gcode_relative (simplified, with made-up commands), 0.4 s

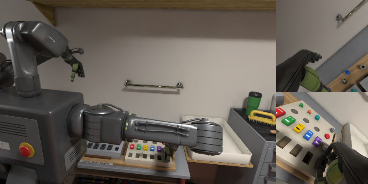R 408 -438 55, 0 0 -100, 99 12 0, 22, tips 17 21 107, 17 73 107, 6 44 65, -10 41 58, -21 40 52. L 529 147 427, 0 0 -100, -100 0 0, 96, tips 15 12 123, 21 -106 124, 4 -106 125, -13 -107 122, -28 -104 102. Base. Camera -393 -434 681, 93 20 -31, 22 -98 3

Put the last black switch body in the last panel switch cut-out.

T1 G91 G1 X-1.8 Y44.4 Z30.9 A0.0 B0.0 C0.0 S8.0
T1 M100 (thumb) -0.2 1.2 -0.7
T1 M100 (middle) 0.0 1.0 -0.5
T1 M100 (ring) -0.8 1.0 -1.4
T2 G91 G1 X-0.5 Y0.1 Z0.2
